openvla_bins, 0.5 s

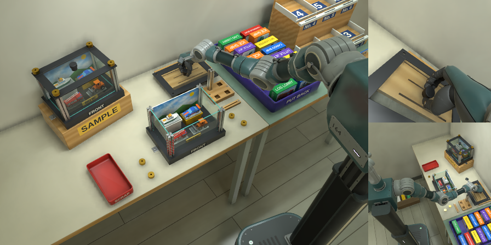R 6 -239 1594, -4 63 77, -54 -66 52, 18, tips 14 29 124, 24 62 125, 6 61 125, -10 43 56, -22 42 51. Base. Camera 1130, 0 -63 -78

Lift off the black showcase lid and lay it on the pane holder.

129 103 97 128 128 128 141 129 115 128 127 144 128 128 144 128 128 127 134 128 127 133 128 128 128
